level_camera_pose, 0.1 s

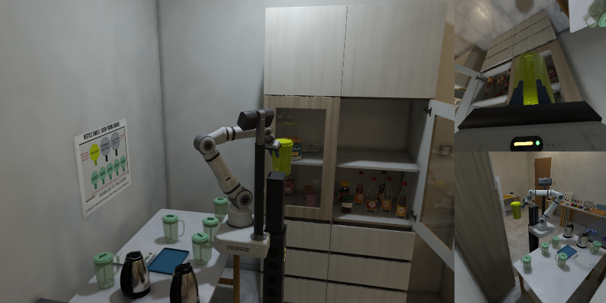R 286 638 2192, 35 81 47, -81 0 59, 24. Base. Camera 1255, 0 27 96, 100 1 0
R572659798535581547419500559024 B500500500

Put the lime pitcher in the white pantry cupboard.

R573658797536581546421500561000
